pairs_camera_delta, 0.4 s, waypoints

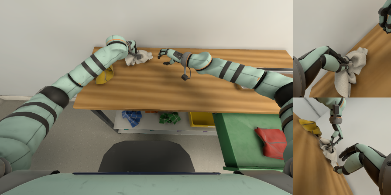R 83 -198 601, -47 2 88, -66 -67 -34, 29, tips 13 18 105, 18 60 106, 3 60 105. L -64 -238 626, 14 25 96, -12 97 -23, 0, tips 14 -32 105, 22 -41 105, 2 -40 106. Base. Head 0 55. Camera 1355, 0 -47 -88

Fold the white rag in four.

R: position x=+5 y=+17 z=-15 rotation rx=-0.7 ry=+0.8 rz=+0.3 grip=-1 thumb thumb_x=+0 thumb_y=+0 thumb_z=+0 index index_x=+0 index_y=+0 index_z=+0 middle middle_x=+0 middle_y=+0 middle_z=+0 | L: position x=-2 y=+2 z=-33 rotation rx=-0.1 ry=+0.0 rz=+0.0 thumb thumb_x=+1 thumb_y=-21 thumb_z=-8 index index_x=-5 index_y=+10 index_z=-5 middle middle_x=+2 middle_y=+6 middle_z=-3 | base forward=+0 left=+0 turn_left=+0.0 | head pan=-0.1 tilt=+0.0
